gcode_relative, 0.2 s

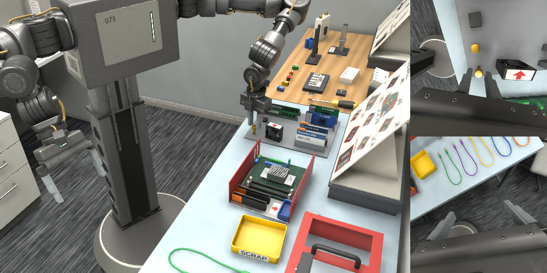R 480 -359 233, 46 9 -88, 20 -98 0, 110. L 371 330 56, 0 0 -100, 99 12 0, 28. Base. Camera 1223 -523 857, -66 48 -58, 61 79 -3

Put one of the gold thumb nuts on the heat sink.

T2 G91 G1 X0.1 Y-0.3 Z-6.0
